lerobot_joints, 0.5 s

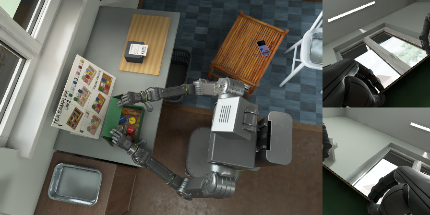R joints 21 21 -24 100 11 8 10, 616 -89 1026, 90 41 -15, 8 19 98, 3, tips 13 31 103, 19 45 104, 8 48 107, -8 36 47, -18 35 43. L joints 19 13 -22 101 2 5 10, 613 63 1024, 92 -37 -15, -9 19 -98, 3, tips 13 -33 103, 19 -47 104, 3 -49 106, -9 -36 47, -18 -35 43. Torso joints 683. Base. Camera 222 199 2095, 15 -27 -95, -98 -19 -10
{"right_j1.pos": 21.4, "right_j2.pos": 21.0, "right_j3.pos": -23.8, "right_j4.pos": 100.1, "right_j5.pos": 10.8, "right_j6.pos": 7.9, "right_j7.pos": 10.1, "right_grip.pos": 4, "right_thumb_x.pos": 12.8, "right_thumb_y.pos": 30.6, "right_thumb_z.pos": 102.8, "right_index_x.pos": 19.3, "right_index_y.pos": 45.1, "right_index_z.pos": 104.3, "right_middle_x.pos": 7.5, "right_middle_y.pos": 47.5, "right_middle_z.pos": 107.0, "right_ring_x.pos": -8.4, "right_ring_y.pos": 35.7, "right_ring_z.pos": 46.7, "right_little_x.pos": -18.3, "right_little_y.pos": 35.4, "right_little_z.pos": 42.8, "left_j1.pos": 19.2, "left_j2.pos": 13.5, "left_j3.pos": -22.0, "left_j4.pos": 101.1, "left_j5.pos": 2.2, "left_j6.pos": 4.7, "left_j7.pos": 10.1, "left_grip.pos": 3, "left_thumb_x.pos": 12.8, "left_thumb_y.pos": -32.7, "left_thumb_z.pos": 103.3, "left_index_x.pos": 18.7, "left_index_y.pos": -47.1, "left_index_z.pos": 103.8, "left_middle_x.pos": 3.2, "left_middle_y.pos": -49.0, "left_middle_z.pos": 105.9, "left_ring_x.pos": -8.6, "left_ring_y.pos": -35.8, "left_ring_z.pos": 47.1, "left_little_x.pos": -18.4, "left_little_y.pos": -35.1, "left_little_z.pos": 42.7, "t1.pos": 683.4, "forward.pos": 0.0, "left.pos": 0.0, "turn_left.pos": 0.0}

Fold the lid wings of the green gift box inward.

{"right_j1.pos": 18.2, "right_j2.pos": 23.3, "right_j3.pos": -22.1, "right_j4.pos": 106.4, "right_j5.pos": 11.8, "right_j6.pos": 3.0, "right_j7.pos": 11.0, "right_grip.pos": 0, "right_thumb_x.pos": 12.7, "right_thumb_y.pos": 31.3, "right_thumb_z.pos": 102.8, "right_index_x.pos": 19.3, "right_index_y.pos": 45.5, "right_index_z.pos": 104.5, "right_middle_x.pos": 7.6, "right_middle_y.pos": 47.4, "right_middle_z.pos": 106.9, "right_ring_x.pos": -8.5, "right_ring_y.pos": 35.2, "right_ring_z.pos": 47.1, "right_little_x.pos": -17.8, "right_little_y.pos": 35.1, "right_little_z.pos": 42.7, "left_j1.pos": 16.6, "left_j2.pos": 16.0, "left_j3.pos": -21.3, "left_j4.pos": 107.2, "left_j5.pos": 3.5, "left_j6.pos": 0.1, "left_j7.pos": 11.4, "left_grip.pos": 0, "left_thumb_x.pos": 12.7, "left_thumb_y.pos": -33.6, "left_thumb_z.pos": 102.6, "left_index_x.pos": 18.7, "left_index_y.pos": -47.4, "left_index_z.pos": 103.8, "left_middle_x.pos": 3.6, "left_middle_y.pos": -49.3, "left_middle_z.pos": 106.1, "left_ring_x.pos": -8.7, "left_ring_y.pos": -36.1, "left_ring_z.pos": 47.1, "left_little_x.pos": -18.0, "left_little_y.pos": -35.1, "left_little_z.pos": 42.6, "t1.pos": 682.7, "forward.pos": 0.0, "left.pos": 0.0, "turn_left.pos": 0.0}
